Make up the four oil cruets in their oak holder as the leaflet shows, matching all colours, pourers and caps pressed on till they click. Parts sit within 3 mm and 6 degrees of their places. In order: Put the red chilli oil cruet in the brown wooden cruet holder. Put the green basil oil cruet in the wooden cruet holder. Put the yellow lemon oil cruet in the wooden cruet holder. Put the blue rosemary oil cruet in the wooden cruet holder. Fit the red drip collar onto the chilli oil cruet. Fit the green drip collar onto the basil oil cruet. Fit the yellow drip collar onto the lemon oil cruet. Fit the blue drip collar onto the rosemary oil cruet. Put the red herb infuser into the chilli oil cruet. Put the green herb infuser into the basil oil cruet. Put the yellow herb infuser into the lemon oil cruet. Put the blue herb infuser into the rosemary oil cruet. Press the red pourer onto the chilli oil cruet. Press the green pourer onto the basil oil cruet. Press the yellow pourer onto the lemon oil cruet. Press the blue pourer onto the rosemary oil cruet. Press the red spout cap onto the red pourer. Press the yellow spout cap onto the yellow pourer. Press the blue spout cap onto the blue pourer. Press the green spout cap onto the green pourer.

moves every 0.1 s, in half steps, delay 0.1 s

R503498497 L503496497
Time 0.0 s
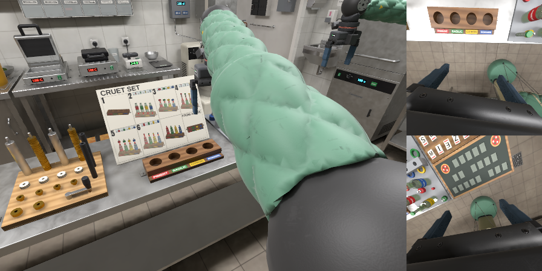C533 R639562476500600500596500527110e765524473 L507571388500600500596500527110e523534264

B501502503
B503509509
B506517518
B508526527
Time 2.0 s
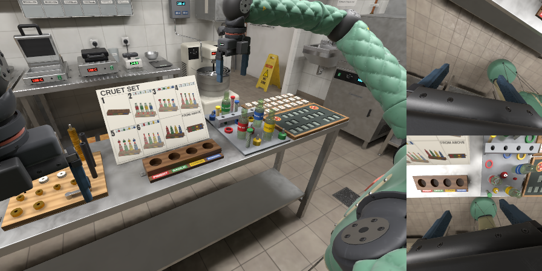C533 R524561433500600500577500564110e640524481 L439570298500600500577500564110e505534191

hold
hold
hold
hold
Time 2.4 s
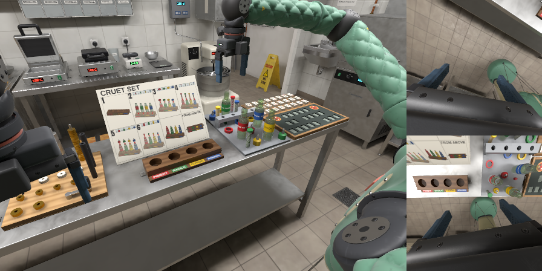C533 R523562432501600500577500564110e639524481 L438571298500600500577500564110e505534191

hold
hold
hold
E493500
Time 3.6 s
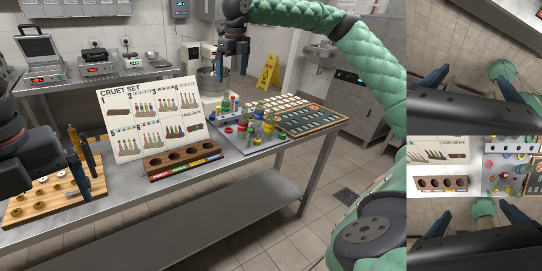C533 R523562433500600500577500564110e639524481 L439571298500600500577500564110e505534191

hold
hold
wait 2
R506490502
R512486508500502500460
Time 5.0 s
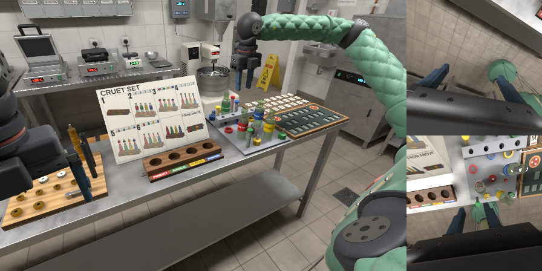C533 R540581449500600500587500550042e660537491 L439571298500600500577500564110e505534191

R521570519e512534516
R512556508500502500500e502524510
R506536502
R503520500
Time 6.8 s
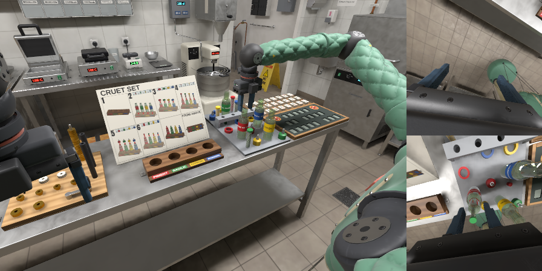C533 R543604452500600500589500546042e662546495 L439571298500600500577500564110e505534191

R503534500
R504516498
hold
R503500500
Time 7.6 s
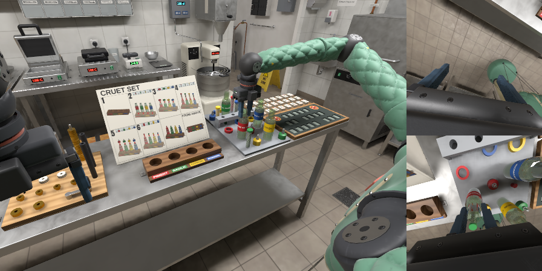C533 R543610453500600500589500545026e662548496 L439571298500600500577500564110e505534191

hold
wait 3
R503484500
R503466500
R503438500
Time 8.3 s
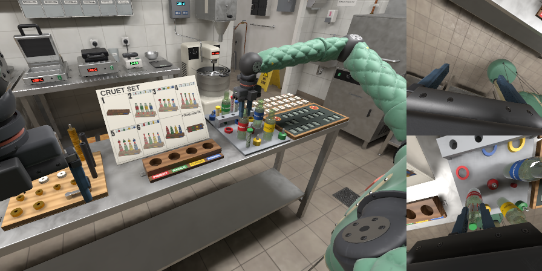C533 R543608453500600500589500545027e662547495 L439571298500600500577500564110e505534191

R501414499e495464488
R501408499e495460485
R503414497e492464485
R496430496
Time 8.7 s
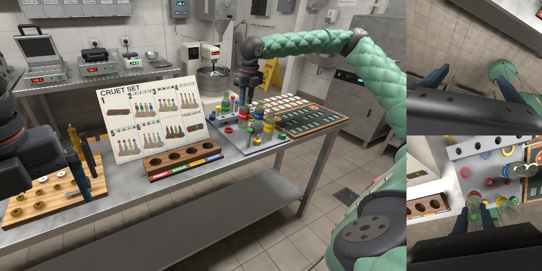C533 R543591452500600500589500546027e663539492 L439571298500600500577500564110e505534191

R481438488
R455454473
R428460457e409470476
R414474450e395472471
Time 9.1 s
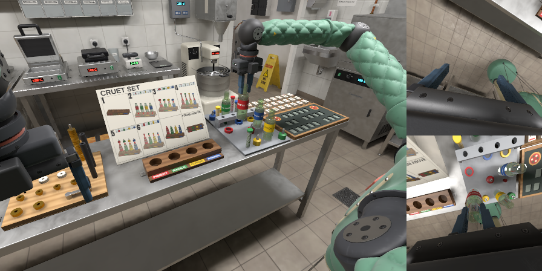C533 R536580449500600499589500545027e652533489 L439571298500600500577500564110e505534191

R409484446e392480468
R408492447e390490467
R411496450e392494465
R412500448e392498462
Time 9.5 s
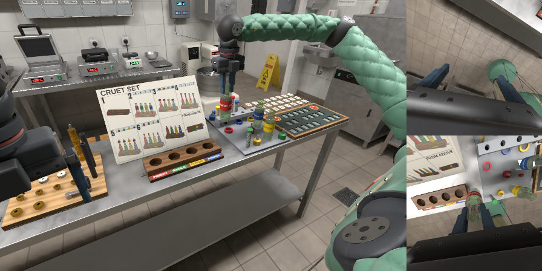C533 R516577437500600500589500545027e631529482 L438571298500600500577500564110e505534191

R409502446e391500457
R406506443e390506453
R406508446e391508448
R408512447e396512448
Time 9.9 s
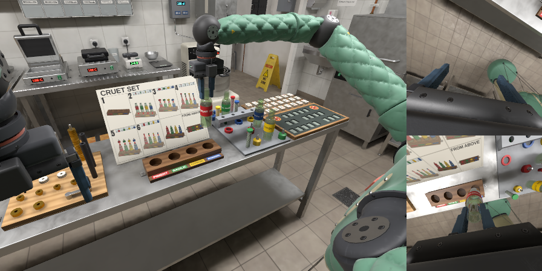C533 R496579426500600500589500545027e611529472 L439571298500600500577500564110e505534191

R408514447e395518444
R412518448e397522441
R411522447e394526435
R413524450e403528435
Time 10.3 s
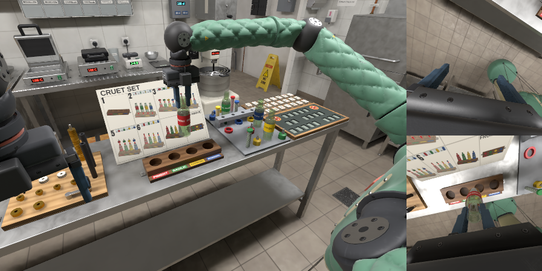C533 R476583415501600500589500545027e591532461 L439571298500600500577500564110e505534191

R413530450e404534433
R424536456e413538439
R438538464e427538446
R457542476
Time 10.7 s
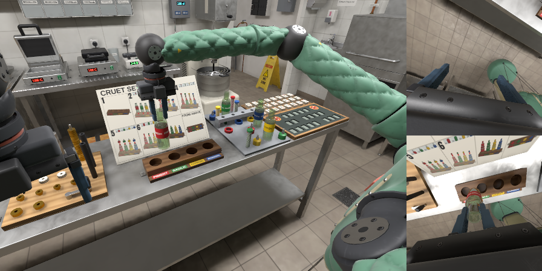C533 R458590405500600500589500545027e576537449 L438571298500600500577500564110e505534191

R478540489
R493530496
R501518499
R503508500
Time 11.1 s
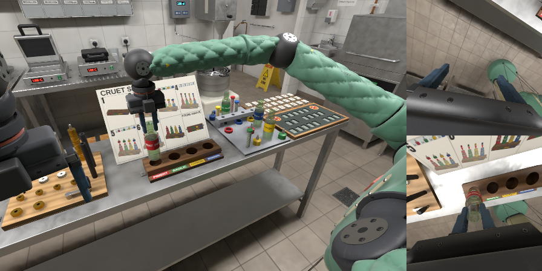C533 R453598402500600500589500545027e572541448 L439571298500600500577500564110e505534191

hold
R503496500
hold
hold
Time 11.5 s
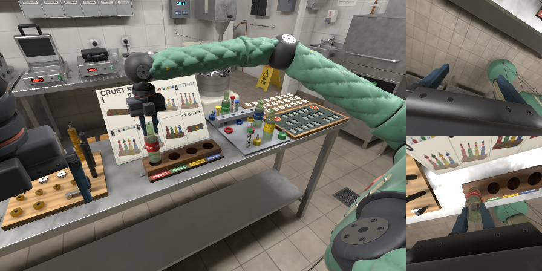C533 R453599402500600500589500545027e572542448 L439571298500600500577500564110e505534191

hold
R504494501
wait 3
R506506500
R506516500
R504520498
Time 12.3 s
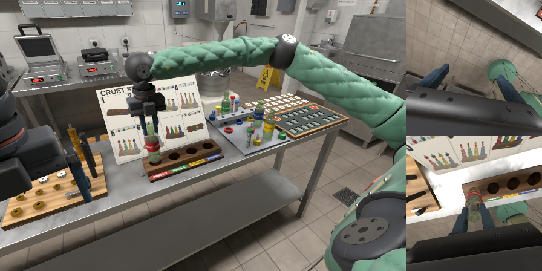C533 R453600402500600500589500545027e572542448 L439571298500600500577500564110e505534191

R504516498
R503512500
R503508500
hold
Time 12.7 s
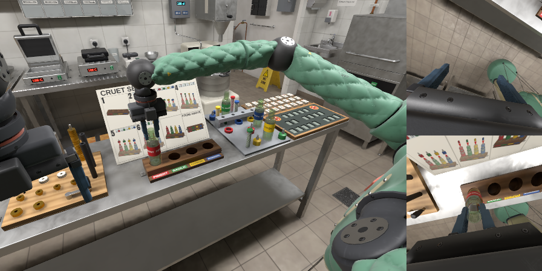C533 R453605402500600500589500545027e572544449 L439571298500600500577500564110e505534191

hold
hold
R503510500
R503522500
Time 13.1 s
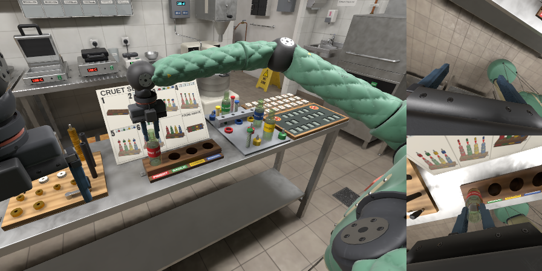C533 R453605402500600500589500545027e572545449 L439571298500600500577500564110e505534191

R503522500
R503514500500500500515
hold
hold
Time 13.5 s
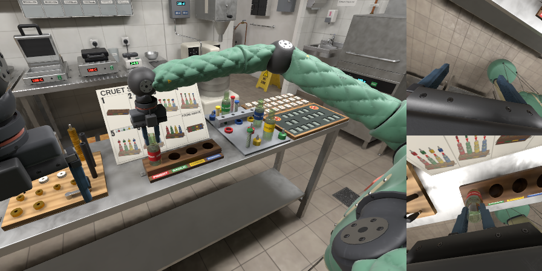C533 R453610402500600500589500545027e571547450 L439571298500600500577500564110e505534191

hold
R503498500
hold
hold
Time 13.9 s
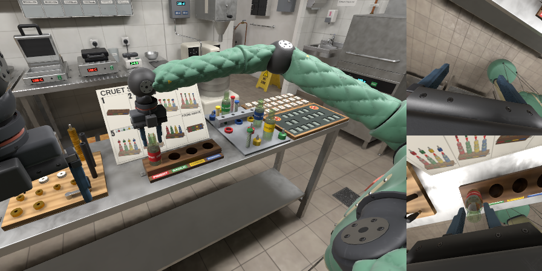C533 R453610402500600500589500546042e571547450 L439571298500600500577500564110e505534191

hold
R504482501
R504466501
R504446501e493482481
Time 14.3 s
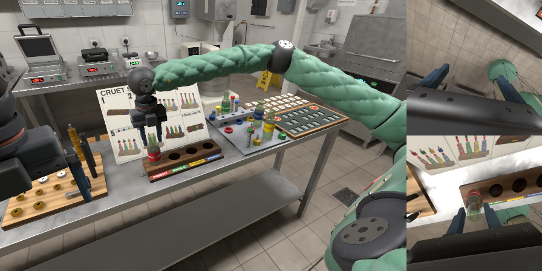C533 R453607402500600500589500545042e572545449 L439571298500600500577500564110e505534191

R509436505
R524432527
R543436551
R557448572
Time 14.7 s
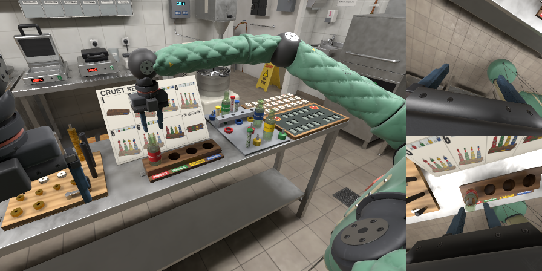C533 R457594407500600500589500546042e578539452 L439571298500600500577500564110e505534192

R564458581e552486547
R569466585e557490548
R570470587e559494548
R569478585e558502546
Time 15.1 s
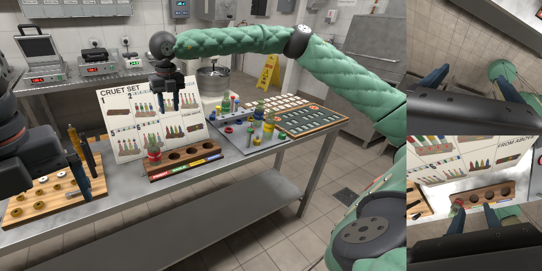C533 R471587425500600500589501546042e592535464 L439571298500600500577500564110e505534191

R570478589e561500546
R570482589
R572484591
R570488589
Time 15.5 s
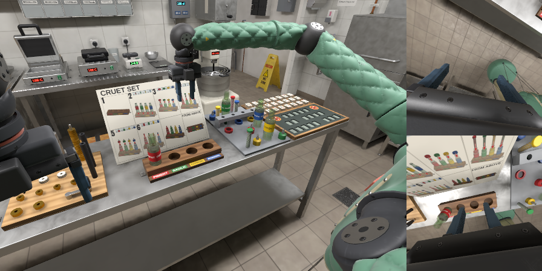C533 R485584444500600500589501545042e609535475 L439571298500600500577500564110e505534191

R570490587e559510536
R570492589e561508533
R570494589e560512532
R572496588e558518531
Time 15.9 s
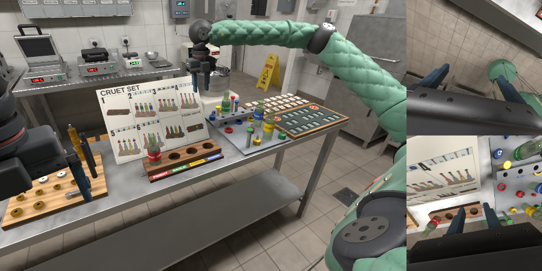C533 R499583463500600500589500546042e625536483 L439571298500600500577500564110e505534191

R569500588e557520529
R569504588e557520526
R570508589e557522526
R573512589e557524524
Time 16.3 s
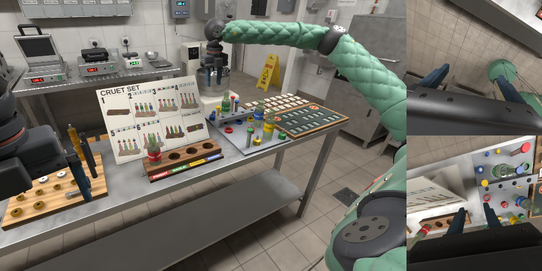C533 R514584482500600500589500545042e641540489 L439571298500600500577500564110e505534191

R567516584e551526521
R563526577e546530520
R555534568e538530518
R538540545
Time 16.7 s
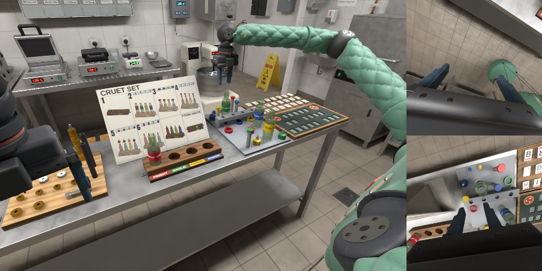C533 R526590499500600499589501546042e653545494 L439571298500600500577500564110e505534191

R523540526
R509532508
R503520503
R503508500
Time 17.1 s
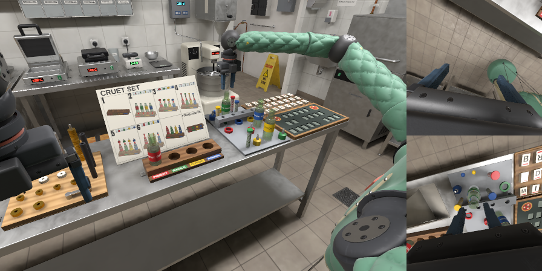C533 R529597502500600500589500546042e655549495 L439571298500600500577500564110e505534191

hold
hold
hold
hold
hold
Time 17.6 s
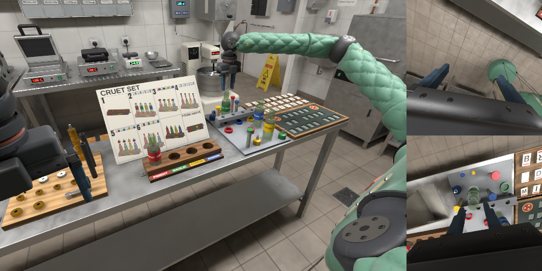C533 R529597502500600500589500545042e656549496 L439571298500600500577500564110e505534191

R501498499
hold
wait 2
R503518500
R503540500
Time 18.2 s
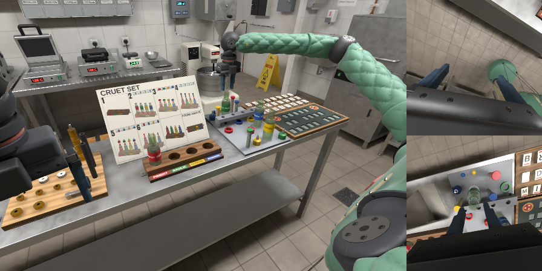C533 R529598502500600500589500546042e655550496 L439571298500600500577500564110e505534191

R503552500
R503546500e488518505
R503532500
R504514498
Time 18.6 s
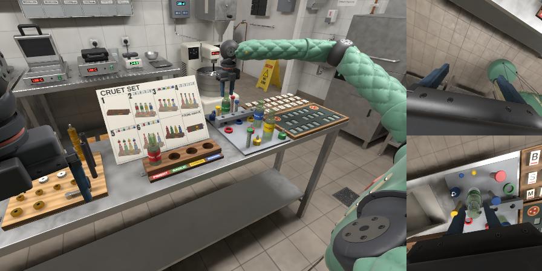C533 R529608502500600500589500545042e656553497 L439571298500600500577500564110e505534191

R503504497
hold
hold
R501498501500498500460
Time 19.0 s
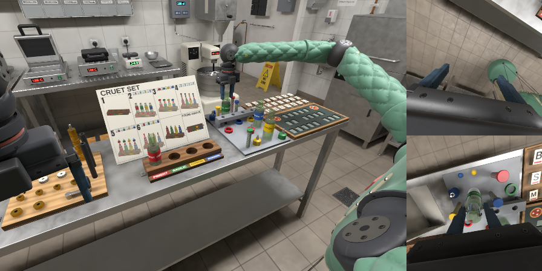C533 R529610502500600500589500545042e656554497 L439571298500600500577500564110e505534191

R503498500500498500460
R503496500500500500460
R503496500501500501474
hold
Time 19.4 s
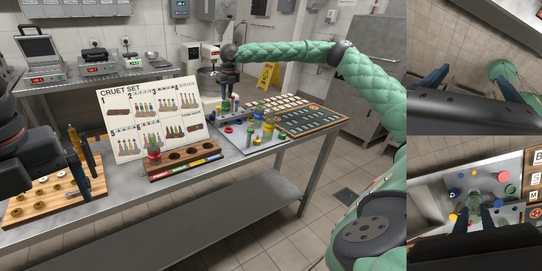C533 R529610502500600500589500546026e656554497 L439571298500600500577500564110e505534191

R504496498500500500500
hold
R503496500
hold
hold
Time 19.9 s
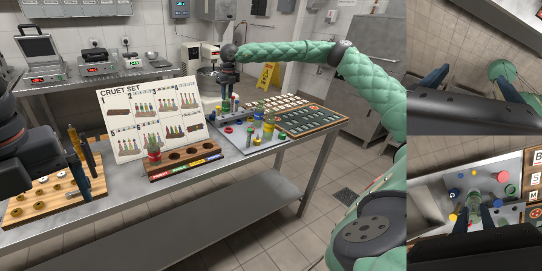C533 R529610502500600500589500546026e656554497 L439571298500600500577500564110e505534191

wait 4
R503482500
R503466500
R501438499
R501414496
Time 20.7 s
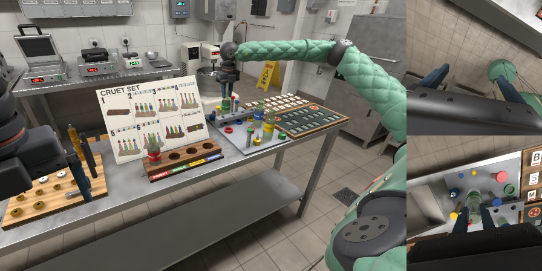C533 R529605502500600500589500546026e655551496 L439571298500600500577500564110e505534191

R496398486e478458483
R489392474e469450478
R476404457
R464416444
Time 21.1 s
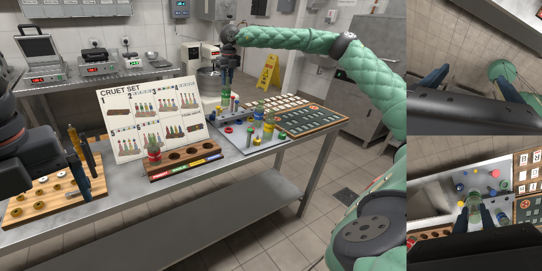C533 R526585498500600500589500546026e651541492 L439571298500600500577500564110e505534191

R458434430
R451448419e433468473
R447462412e430470470
R447472412e429478472
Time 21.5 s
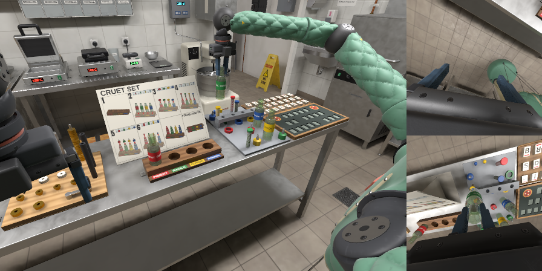C533 R516572483500600500589500546026e640534487 L439571298500600500577500564110e505534191

R447486410e428488473
R444494407e425490470
R444502407e423494469
R445508408e422496468
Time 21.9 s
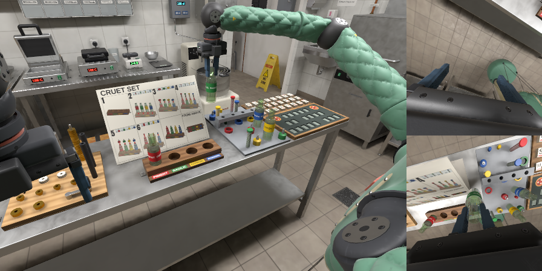C533 R504570464500600500589500546026e627530481 L439571298500600500577500564110e505534191

R445514408e420500466
R447516410e420502464
R445522408e418506462
R448526414e421510462
